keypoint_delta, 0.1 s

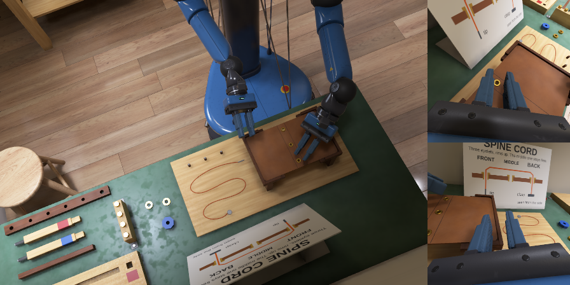R -23 1218 520, 18 21 -96, -91 -33 -25, 26. L 146 1221 446, -51 58 -63, -78 -1 62, 20. Base. Camera 1375, -10 92 37, 99 10 0

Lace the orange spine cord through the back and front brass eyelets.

R466504493522495508531481500 L501500500500501500501501500 B500500500
